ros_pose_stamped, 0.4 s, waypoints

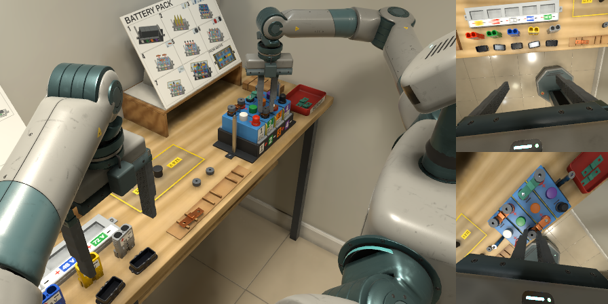R 544 -407 134, 0 0 -100, -82 -57 0, 22. L 451 287 292, 0 0 -100, 0 -100 0, 128. Base. Camera 81 565 803, 41 -67 -62, -85 -53 0
right_pose: {position: {x: 0.5440, y: -0.4069, z: 0.1342}, orientation: {x: -0.887, y: 0.461, z: 0.002, w: 0.001}}
right_gripper: {position: 0.0222}
left_pose: {position: {x: 0.4511, y: 0.2868, z: 0.2918}, orientation: {x: 1.000, y: 0.000, z: -0.001, w: 0.000}}
left_gripper: {position: 0.1280}
base: {forward: 0.0000, left: 0.0000, turn_left: 0.000}

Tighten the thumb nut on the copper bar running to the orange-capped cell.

right_pose: {position: {x: 0.5440, y: -0.4070, z: 0.1343}, orientation: {x: -0.560, y: 0.828, z: 0.001, w: 0.001}}
right_gripper: {position: 0.0004}
left_pose: {position: {x: 0.4512, y: 0.2867, z: 0.2917}, orientation: {x: 1.000, y: 0.000, z: -0.001, w: 0.000}}
base: {forward: 0.0001, left: -0.0002, turn_left: 0.000}
